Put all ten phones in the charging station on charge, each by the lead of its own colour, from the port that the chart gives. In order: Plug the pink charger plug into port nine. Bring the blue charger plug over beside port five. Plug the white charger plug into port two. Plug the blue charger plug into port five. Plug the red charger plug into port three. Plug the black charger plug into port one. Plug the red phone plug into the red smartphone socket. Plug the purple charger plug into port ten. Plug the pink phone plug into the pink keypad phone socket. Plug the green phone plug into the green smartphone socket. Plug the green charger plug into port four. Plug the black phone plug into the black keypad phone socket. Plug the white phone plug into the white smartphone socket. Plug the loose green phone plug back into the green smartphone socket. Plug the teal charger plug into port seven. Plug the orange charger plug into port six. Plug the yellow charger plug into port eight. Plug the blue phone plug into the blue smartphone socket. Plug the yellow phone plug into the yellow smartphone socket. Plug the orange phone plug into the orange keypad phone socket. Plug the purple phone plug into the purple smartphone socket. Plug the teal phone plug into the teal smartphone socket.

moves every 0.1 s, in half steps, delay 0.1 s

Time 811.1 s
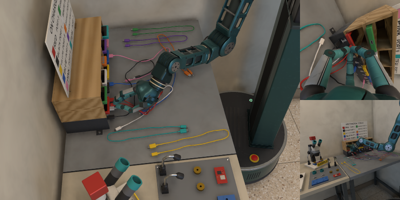C552 R457745435408539493471447580003t500492652i508505653m490506653e555727492

R487500501
R487502501t500501500
R487500501
Rt500503500
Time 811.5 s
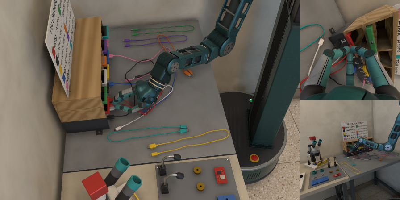C552 R456746435408539493472447580003t500491653i508504653m490506652e555727492

R487500501t500504499
hold
R487500501
hold
hold
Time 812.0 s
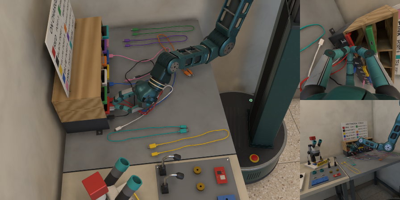C552 R456745435408540493471447580003t500491653i508504653m490506653e555727492

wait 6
R485500500
hold
R484500500t500500499
hold
Rt500501499
Rt500502500
Rt500503500
Rt500504500
Rt500504500
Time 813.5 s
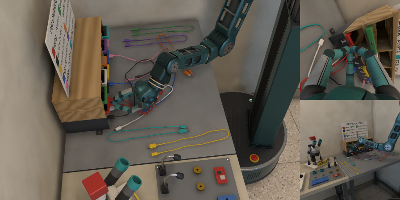C552 R456745435408540493471447580003t500492653i508504653m490506653e555727492

hold
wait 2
R489500501t500498499i501501499m502499500
R493500502t500491499i506503499m497502500
R498502501t500486498i509505499m493504499
